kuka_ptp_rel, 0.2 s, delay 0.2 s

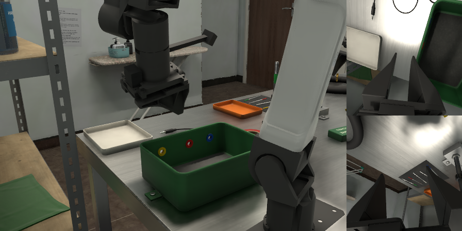R joints 8 -14 119 52 92 -38, 335 -298 119, 40 1 -92, -65 71 -27, 75. L joints -15 -11 119 58 74 70, 335 284 121, 29 -21 -93, -95 8 -31, 27. Camera -164 667 313, 76 -57 -32, -61 -79 -3

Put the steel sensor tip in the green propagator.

L: PTP_REL {A1 6.18, A2 4.79, A3 -5.65, A4 3.40, A5 2.22, A6 -15.47}
